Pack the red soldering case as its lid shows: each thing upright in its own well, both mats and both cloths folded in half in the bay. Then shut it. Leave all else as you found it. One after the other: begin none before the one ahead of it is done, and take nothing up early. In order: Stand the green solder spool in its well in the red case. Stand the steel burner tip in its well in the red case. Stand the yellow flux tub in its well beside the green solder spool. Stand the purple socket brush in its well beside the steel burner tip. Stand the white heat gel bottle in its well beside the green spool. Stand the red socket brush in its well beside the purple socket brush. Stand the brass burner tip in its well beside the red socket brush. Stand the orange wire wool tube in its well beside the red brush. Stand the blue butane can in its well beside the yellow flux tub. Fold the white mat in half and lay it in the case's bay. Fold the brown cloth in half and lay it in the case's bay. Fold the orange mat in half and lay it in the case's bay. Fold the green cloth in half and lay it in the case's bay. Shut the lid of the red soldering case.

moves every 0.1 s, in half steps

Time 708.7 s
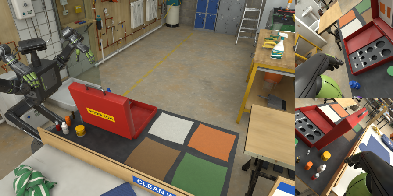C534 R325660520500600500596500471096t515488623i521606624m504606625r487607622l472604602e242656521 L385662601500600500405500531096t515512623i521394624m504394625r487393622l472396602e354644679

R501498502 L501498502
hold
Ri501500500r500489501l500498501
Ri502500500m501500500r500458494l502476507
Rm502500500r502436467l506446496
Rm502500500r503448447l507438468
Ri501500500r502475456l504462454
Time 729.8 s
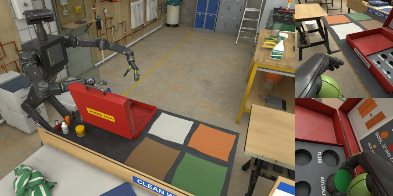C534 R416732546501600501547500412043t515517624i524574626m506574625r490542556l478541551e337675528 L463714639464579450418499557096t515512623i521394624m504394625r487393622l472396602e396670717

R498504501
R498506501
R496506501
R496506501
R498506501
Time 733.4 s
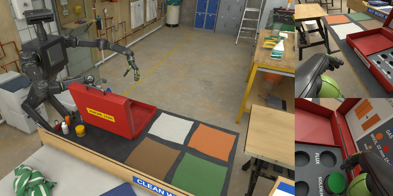C534 R414728546501600501545500411049t515514625i524579626m506578626r490540566l479539559e337673527 L463714640464579450418499557096t515512623i521394624m504394625r487393622l472396602e396670717

R464496514500506500500t500511500i499488500m500487500
R461496517500508500500
R457496518500510500500t500503500i500495500m500496500
R453496519499510502500t500504500
R448496520499512502500t500504499i500496499m500497499e493500496
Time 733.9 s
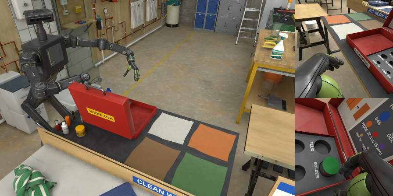C534 R403727551501600500537499407030t515523625i524568626m506569626r490540566l479539559e334675525 L463714640464579450418499557096t515512623i521394624m504394625r487393622l472396602e396670717

R445496517501512502500t500501500i500499500m500499500e490498492
R445500503501512502500t500501500
R446506486501512502500i500501500m500501500
R455508473501510502500
R466510466500508500500
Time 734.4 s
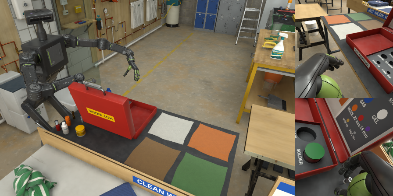C534 R389729548500600500527500404028t515525625i524568625m506568625r490540566l479539559e327675521 L463714640464579450418499557096t515512623i521394624m504394625r487393622l472396602e396670717

R474510466500506500500
R479508468500506500500
R482506474
R486504479500504500500
R487502483
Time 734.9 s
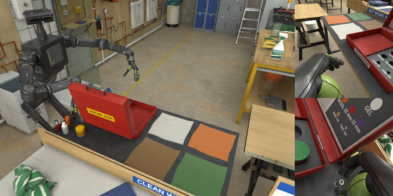C534 R385731541500600500523500403028t515525625i524568625m506568625r490540566l479539559e320675517 L463714639464579450418499557096t515512623i521394624m504394625r487393622l472396602e396670717

R491502488500502500500
R494500493
hold
hold
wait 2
R496504501
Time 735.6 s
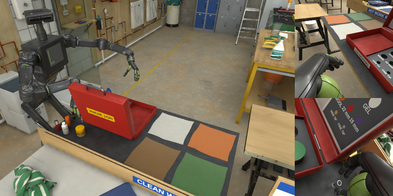C534 R384732540500600500522500402028t515525625i524568625m506568625r490540566l479539559e318675517 L463714639464579450418499557096t515512623i521394624m504394625r487393622l472396602e396670717

R497512503
R497518503
R496518501
R496516501
R498514501
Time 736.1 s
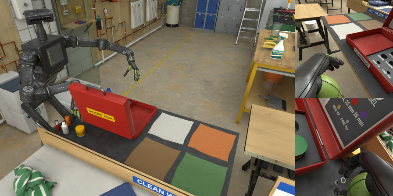C534 R383737540500600500522500403028t515525625i524568625m506568625r490540566l479539559e318677517 L463714639464579450418499557096t515512623i521394624m504394625r487393622l472396602e396670717

R498512501e507498502
R498508501e507496502
R498502501e502500501
R498500501500500500500
hold
hold
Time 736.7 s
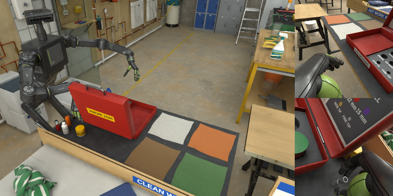C534 R383739540500600500522500402028t515525625i524568625m506568625r490540566l479539559e318677517 L463714639464579450418499557096t515512623i521394624m504394625r487393622l472396602e396670717

Rt500506500i500495500m500495500
hold
Rt500506500m500495500
Rt500505500i500495500m500495500
Rt500505500i500495500m500495500
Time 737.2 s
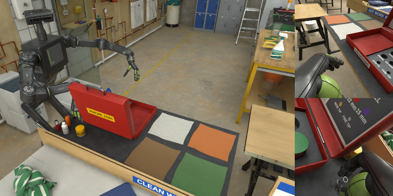C534 R383739540500600500522500402014t515533625i524561625m506561625r490540566l479539559e318677517 L463714639464579450418499557096t515512623i521394624m504394625r487393622l472396602e396670717

Rt500505500i500495500m500495500
Rt500505500i500495500m500495500
Rt500505500i500495500m500495500
Rt500501500i500495500m500500499
Rt500504499i500499500m500498499
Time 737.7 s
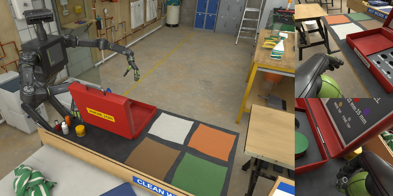C534 R383739540500600500522500402006t515536626i524556626m506557626r490540566l479539559e318677517 L463714639464579450418499557096t515512623i521394624m504394625r487393622l472396602e396670717

R498498501t500509497i499498499m500496498r500500499l500500499
Rt501511496i499498498m500495498r500500497l500500497
Rt500508497
Rt500507498r500500497
Ri499496499r500500497l500500498
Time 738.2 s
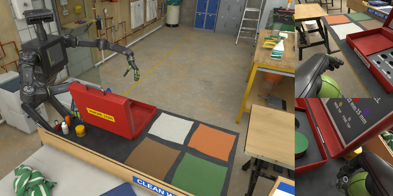C534 R383739540500600500522500402005t515537625i524556625m507557625r490540563l479540557e318677517 L463714639464579450418499557096t515512623i521394624m504394625r487393622l472396602e396670717

Rl500500498
Ri499497499r500500497l500501498
hold
hold
Rr500501499l500500499
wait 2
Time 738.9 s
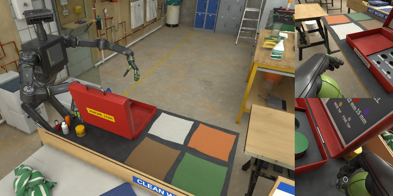C534 R383739540500600500522500402005t515537625i524556625m507557625r490541559l478540554e318677517 L463714639464579450418499557096t515512623i521394624m504394625r487393622l472396602e396670717

R499488502
R497478503
R497470503
R497466503
R500462506
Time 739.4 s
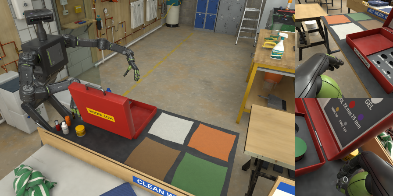C534 R383733540500600500522500402005t515537625i524556625m507557625r490541559l478540553e318675517 L463714639464579450418499557096t515512623i521394624m504394625r487393622l472396602e396670717

R501458510
R510460520500496500500
R519464530500492500500
R525468539500488500500
R531474545500486500500
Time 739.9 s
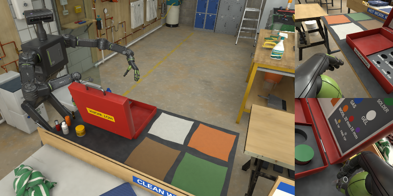C534 R387723547500600500528500404005t515537625i524556625m507557625r490541559l478540553e324673519 L463714639464579450418499557096t515512623i521394624m504394625r487393622l472396602e396670717

R537476552500486500500e550492526
R542476555500484500500e555478528
R548480553500482500500e556472530
R551486550500482500500e553480533
R552492548500482500500
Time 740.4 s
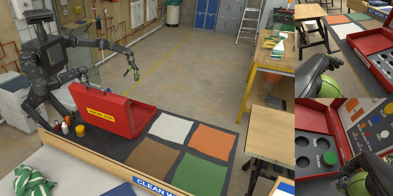C534 R398719559500600500540500409005t515537625i524556625m507557625r490541559l478540553e338669526 L463714640464579450418499557096t515512623i521394624m504394625r487393622l472396602e396670717

R556494547500484500500
R558496544500484500500r500501499
R558498544499482498500
R558498544499482498500t500509497i499496499m499495498l500501499
R558498544500484500500t501510497r500501499
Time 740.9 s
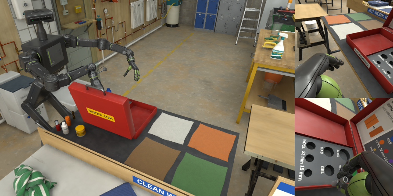C534 R414718572499600499555500416005t515537625i524556625m507557625r490542558l478540553e349668538 L463714640464579450418499557096t515512623i521394624m504394625r487393622l472396602e396670717

R558496544498484501500r499501498l500501498e538488548
R555496541498484499500m500494498
R552498540499484498500t500509497
R547498537499486498500
R544496532499488498500
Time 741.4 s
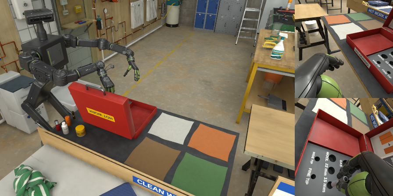C534 R432718585499600497568499426004t516538625i524556625m506557626r489543556l478542551e359667551 L463714640464579450418499557096t515512623i521394624m504394625r487393622l472396602e396670717

R539498529500488500500
R532506527500490500500
R524516520499492498500
R513524511t500508498m500495498
R505526503502498499500t499506498i500497499m500496498
